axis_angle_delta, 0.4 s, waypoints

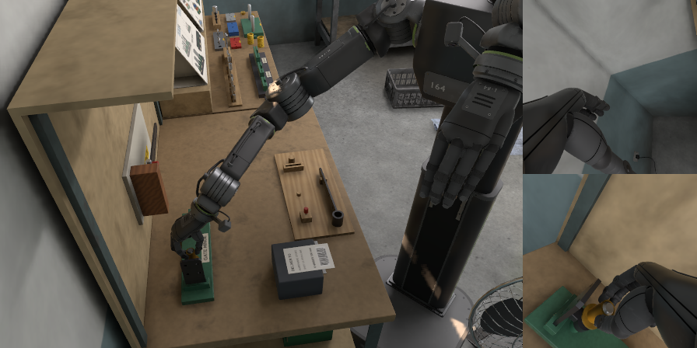R 664 -368 117, 2 4 -100, 81 -58 0, 14, tips 12 24 104, 21 50 106, 6 51 105, -9 36 47, -18 35 42. L 563 111 574, 0 0 -100, -100 0 0, 81, tips 13 10 103, 18 -89 104, 3 -90 105, -11 -90 102, -24 -88 86. Base. Camera 1010 213 941, -54 -51 -67, -66 75 -4

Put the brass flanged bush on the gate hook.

right position: 0.0 0.0 -1.9; rotation: -0.74 0.63 -0.22 0.5; gripper: 0.1; thumb: 0.1 1.2 -0.3; index: -0.2 -0.7 -0.3; middle: 0.0 -0.4 -0.2; ring: 0.1 -0.1 0.1; little: 0.0 0.0 0.0
left position: 0.0 0.0 0.0
base: 0.0 0.0 0.1
